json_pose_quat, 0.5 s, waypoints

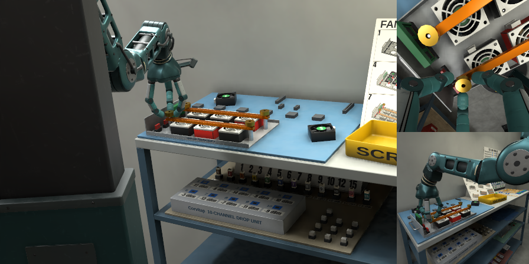R 551 -88 952, 0 0 -100, -100 -1 0, 32, tips 0 -25 152, 21 12 152, -21 12 152. Base. Camera -955 -338 1444, 93 11 -35, 8 -99 -11
{"arm": {"position": [0.551, -0.088, 0.952], "rotation": [0.000, -0.711, 0.703, -0.001], "gripper": 0.032, "thumb": [0.000, -0.025, 0.152], "index": [0.021, 0.012, 0.152], "middle": [-0.021, 0.012, 0.152]}, "base": [0.000, 0.000, 0.000]}

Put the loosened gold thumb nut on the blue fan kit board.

{"arm": {"position": [0.550, -0.088, 0.952], "rotation": [-0.002, -0.725, 0.689, 0.002], "gripper": 0.022, "thumb": [0.000, -0.018, 0.152], "index": [0.016, 0.010, 0.152], "middle": [-0.017, 0.009, 0.152]}}
